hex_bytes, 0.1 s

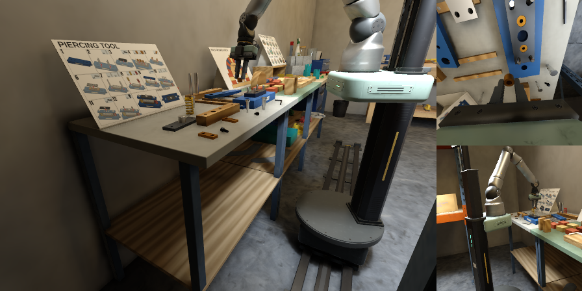R 93 76 983, -16 96 -21, 79 0 -62, 21. Base. Camera 1020, -1 38 93, 100 3 0

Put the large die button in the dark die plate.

91E889811800800800DCE800800800
